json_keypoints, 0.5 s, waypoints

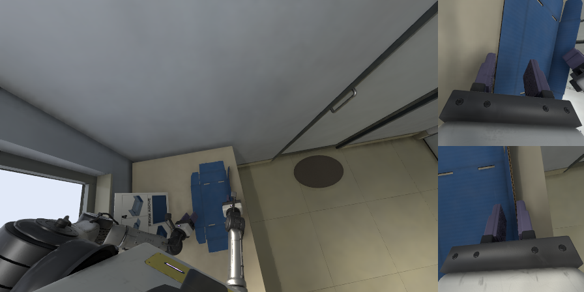R 290 -16 61, 62 30 -73, 53 -84 10, 20. L 123 146 49, 77 -5 -64, 43 -70 57, 46. Base. Head 23 69. Camera 211 22 997, 33 14 -93, 39 -92 0
{"right": {"points": [216.3, -51.4, 148.5, 280.0, 1.1, 59.1, 301.0, -32.8, 63.2]}, "left": {"points": [30.2, 151.7, 125.5, 136.9, 123.1, 68.2, 108.5, 169.1, 30.4]}, "base": [0.0, 0.0, 0.000], "head": [0.405, 1.201]}

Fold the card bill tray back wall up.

{"right": {"points": [205.2, -62.0, 179.1, 251.5, 18.0, 90.8, 297.9, -56.7, 91.3]}, "left": {"points": [30.1, 151.9, 125.5, 136.9, 123.3, 68.3, 108.5, 169.3, 30.4]}, "base": [-0.1, -0.1, 0.000]}
